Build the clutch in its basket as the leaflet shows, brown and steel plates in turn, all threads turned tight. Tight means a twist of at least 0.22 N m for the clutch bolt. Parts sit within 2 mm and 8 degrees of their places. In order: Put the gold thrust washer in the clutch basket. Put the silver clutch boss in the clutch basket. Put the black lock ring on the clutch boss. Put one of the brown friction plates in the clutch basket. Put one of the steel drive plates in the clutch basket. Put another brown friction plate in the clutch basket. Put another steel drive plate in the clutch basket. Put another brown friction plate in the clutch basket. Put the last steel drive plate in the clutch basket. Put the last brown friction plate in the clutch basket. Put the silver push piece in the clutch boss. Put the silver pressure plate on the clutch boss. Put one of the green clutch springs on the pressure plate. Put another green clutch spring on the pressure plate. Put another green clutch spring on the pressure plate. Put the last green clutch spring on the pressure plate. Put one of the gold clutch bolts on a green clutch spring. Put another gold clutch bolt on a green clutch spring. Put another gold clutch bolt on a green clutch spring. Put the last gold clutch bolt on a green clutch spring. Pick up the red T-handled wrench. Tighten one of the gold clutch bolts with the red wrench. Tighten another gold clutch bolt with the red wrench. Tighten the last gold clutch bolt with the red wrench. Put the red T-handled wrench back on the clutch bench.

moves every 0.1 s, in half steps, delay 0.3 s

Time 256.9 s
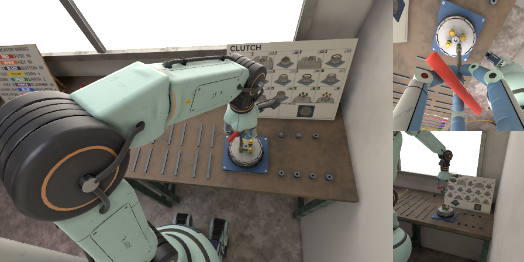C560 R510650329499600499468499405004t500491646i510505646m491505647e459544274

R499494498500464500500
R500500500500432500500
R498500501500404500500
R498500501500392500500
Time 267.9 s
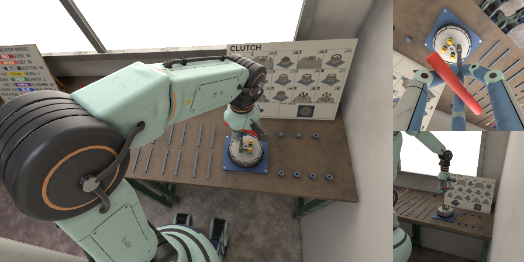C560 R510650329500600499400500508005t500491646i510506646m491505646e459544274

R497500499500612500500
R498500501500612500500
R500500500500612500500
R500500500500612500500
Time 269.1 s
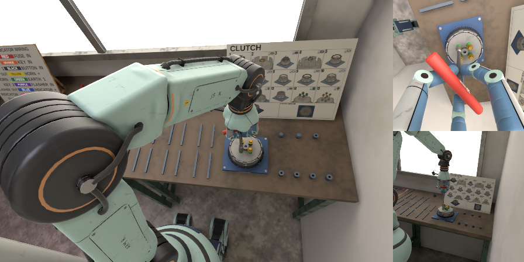C560 R509650329500600500577500563005t500491646i510506646m491505646e458544274

R501500502500612500500
R501500502500612500500
R500500500500610500500
R500500500500612500500
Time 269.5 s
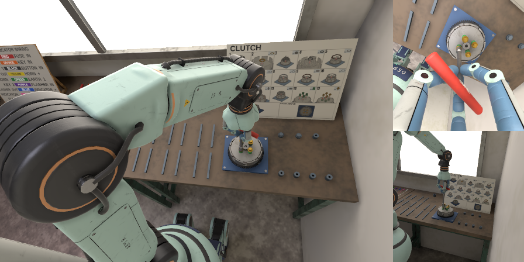C560 R509650329500600499597500475005t500491646i510506646m491505646e458544274

R501500502500612500500
R501500502500610500500
R500500500500612500500
R502500499500608500500
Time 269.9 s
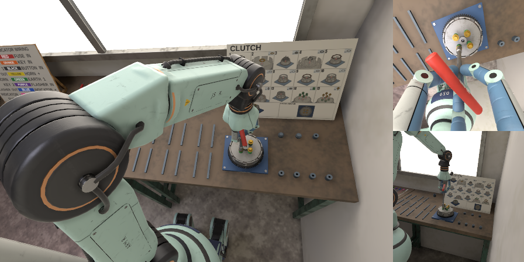C560 R509650329500600499546500411005t500491646i510506646m491505646e458544274

R502500499500588500500
R500498500500566500500
R500488500500534500500
R500480500500508500500
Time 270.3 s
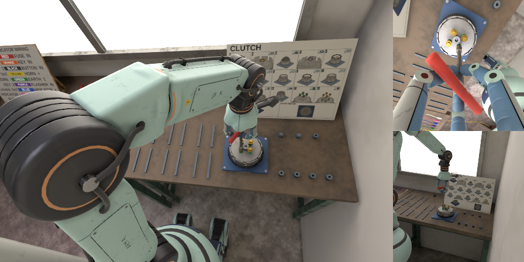C560 R509650329500600500468499405005t500491646i510506646m491505646e459544274

R500482500500484500500
R500494500500464500500
R498500501500432500500
R498500501500404500500
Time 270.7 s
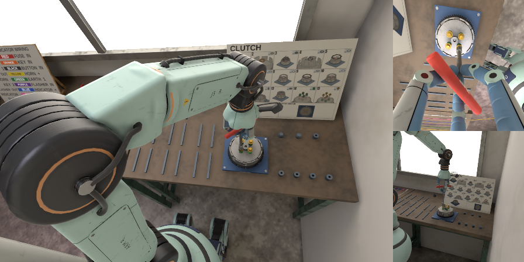C560 R509648330500600500450500413005t500491646i510506646m491505646e458544273

R497500499500392500500i485494492m514494492
R499500498500390500500
R499500498500390500500
R499498498500390500500
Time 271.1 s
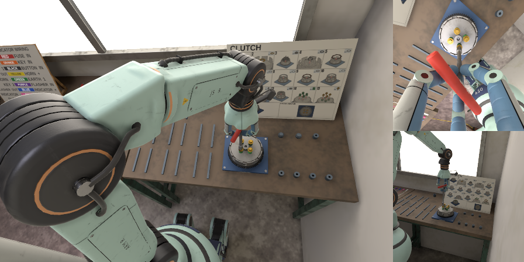C560 R509648330500600500505500400005t500491646i510506646m491505646e458543273

R499498498500390500500
R500500500500388500500
R500500500500388500500
R499498498500388500500
